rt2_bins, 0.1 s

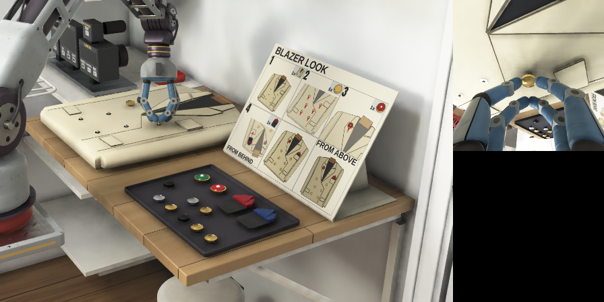R 807 276 70, -18 -30 -94, 87 -50 0, 21, tips 18 -17 146, 18 19 146, -18 6 146, -18 -6 146. Camera -33 -1248 744, 52 75 -40, 83 -56 3

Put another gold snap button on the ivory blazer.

0 128 128 127 128 128 128 245 128 128 128 128 128 128 128 128 128 128 128 128
